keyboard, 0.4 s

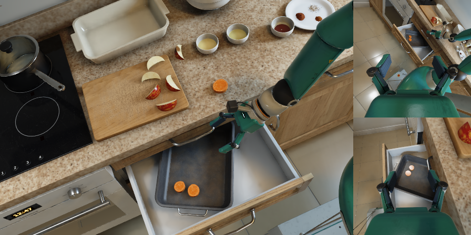R 9 873 420, -77 61 -20, -25 0 97, 76. L 318 638 -30, -71 49 50, 32 -41 85, 96. Camera 1802, -11 87 49, 99 13 0

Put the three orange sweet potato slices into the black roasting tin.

R> d25 r46 w76 e6 j1
